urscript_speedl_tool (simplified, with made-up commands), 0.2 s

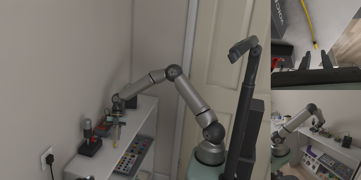R -82 1018 1446, -4 84 -54, 100 0 -7, 29. Camera 1069, 1 44 90, 100 -3 0

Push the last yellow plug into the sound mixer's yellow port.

speedl(in_tool([0.000, -0.001, 0.007, 0.00, 0.00, 0.00]), a=5)
rq_move(189)
